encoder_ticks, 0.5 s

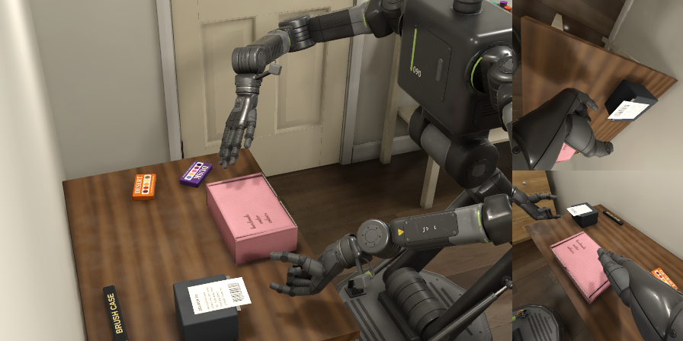R joints 58 47 -59 102 81 -65 25, 453 -119 908, -35 28 -89, 85 51 -17, 30, tips 55 104 74, 27 144 97, 4 154 102, -18 145 98, -39 121 88. L joints 71 66 -102 102 26 -14 -126, 551 276 868, 88 -48 0, 0 0 100, 45, tips 15 -5 125, 15 -86 126, 7 -44 75, -10 -40 66, -21 -39 60. Torso joints 300. Base. Camera 896 1161 1772, -26 -78 -57, -95 32 0
2708,2580,1371,3211,2965,1306,2338,30,55,104,74,27,144,97,4,154,102,-18,145,98,-39,121,88,2858,2797,885,3206,2348,1893,618,45,15,-5,125,15,-86,126,7,-44,75,-10,-40,66,-21,-39,60,300,0,0,2048

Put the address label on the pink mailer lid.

2708,2580,1371,3211,2965,1306,2338,30,55,104,74,27,144,97,4,153,102,-18,144,98,-40,123,85,2840,2760,891,3148,2340,1915,625,20,15,-23,125,15,-69,126,6,-44,75,-10,-40,66,-21,-39,60,300,0,0,2048
